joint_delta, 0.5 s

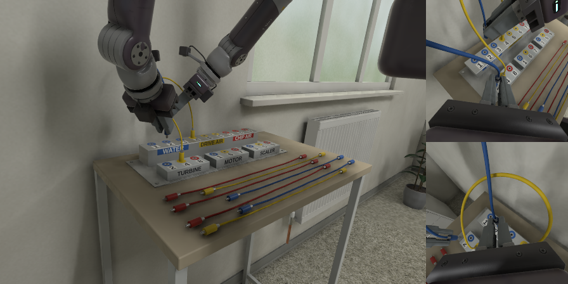R joints -25 74 6 62 99 16 61, 628 139 149, 46 51 -73, 76 -65 2, 11. L joints 21 64 9 92 88 41 22, 532 217 132, 40 -55 -73, -81 -58 -1, 11. Torso joints 893. Base. Camera 10 507 284, 73 -62 -30, -63 -78 6

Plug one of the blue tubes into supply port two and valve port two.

R507611493390519522487490 L509610504398504527481489 B500500500
